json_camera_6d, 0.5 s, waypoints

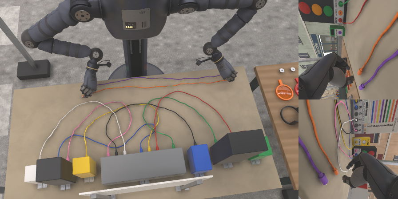R -355 -34 1331, -66 58 48, 40 81 -43, 11, tips 15 28 124, 15 66 125, 6 44 74, -10 40 66, -21 39 60. L 467 -130 1392, 72 22 66, -15 -88 45, 11, tips 15 -28 124, 15 -65 125, 6 -43 74, -10 -40 66, -22 -39 59. Base. Camera 1274, 2 -39 -92
{"right": {"position": [-0.355, -0.034, 1.331], "rotation": [0.634, 0.093, 0.767, 0.397, 0.813, -0.427], "gripper": 0.011, "thumb": [0.015, 0.028, 0.124], "index": [0.015, 0.066, 0.125], "middle": [0.006, 0.044, 0.074], "ring": [-0.010, 0.040, 0.066], "little": [-0.021, 0.039, 0.060]}, "left": {"position": [0.467, -0.130, 1.392], "rotation": [-0.681, 0.428, 0.594, -0.155, -0.877, 0.454], "gripper": 0.011, "thumb": [0.015, -0.028, 0.124], "index": [0.015, -0.065, 0.125], "middle": [0.006, -0.043, 0.074], "ring": [-0.010, -0.040, 0.066], "little": [-0.022, -0.039, 0.059]}, "base": [0.000, 0.000, 0.000]}

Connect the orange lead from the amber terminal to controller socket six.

{"right": {"position": [-0.353, -0.028, 1.360], "rotation": [0.619, 0.057, 0.783, 0.449, 0.792, -0.413], "gripper": 0.012, "thumb": [0.015, 0.028, 0.124], "index": [0.015, 0.065, 0.125], "middle": [0.006, 0.044, 0.074], "ring": [-0.010, 0.040, 0.066], "little": [-0.021, 0.039, 0.060]}, "left": {"position": [0.466, -0.120, 1.420], "rotation": [-0.688, 0.394, 0.609, -0.100, -0.883, 0.459], "gripper": 0.011, "thumb": [0.015, -0.028, 0.125], "index": [0.015, -0.065, 0.125], "middle": [0.006, -0.043, 0.075], "ring": [-0.010, -0.040, 0.066], "little": [-0.021, -0.039, 0.059]}, "base": [0.000, 0.000, 0.000]}
